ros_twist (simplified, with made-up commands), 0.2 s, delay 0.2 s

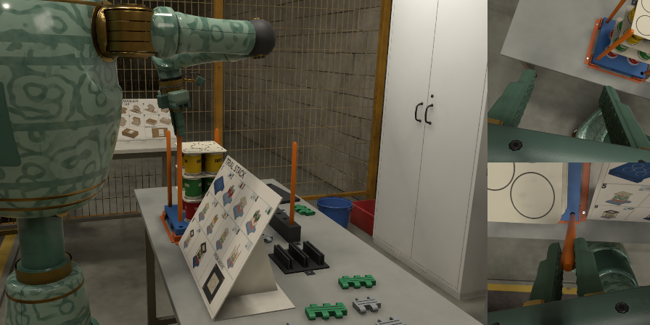R 362 -210 333, 11 -11 -99, -68 -73 0, 13. L 531 121 481, 34 -45 -83, -80 -60 0, 66. Base. Camera -891 -700 563, 95 23 -23, 23 -97 1

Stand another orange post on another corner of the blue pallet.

right_twist: {linear: {x: 0.002, y: 0.002, z: -0.078}, angular: {x: 0.00, y: 0.00, z: 0.00}}
right_gripper: {position: 0.012}
left_twist: {linear: {x: 0.000, y: 0.000, z: 0.000}, angular: {x: 0.00, y: 0.00, z: 0.00}}
left_gripper: {position: 0.066}
cmd_vel: {linear: {x: 0.000, y: 0.000}, angular: {z: 0.00}}
